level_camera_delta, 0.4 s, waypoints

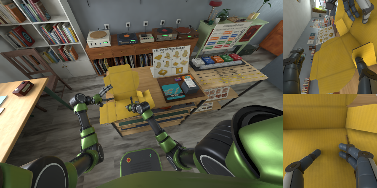R -77 752 431, -9 75 66, 96 -12 26, 45, tips 0 -32 145, 12 31 147, -12 30 146. L -247 621 461, 77 14 63, -11 99 -9, 126, tips 0 76 145, 12 -74 147, -12 -74 147. Base. Head -10 54. Camera 774, 0 81 59, 100 0 0

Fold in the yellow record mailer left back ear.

R501510500499500498508t500493501i500500501m500502500 L536510520500500500500t500499501m500501500 B500500500
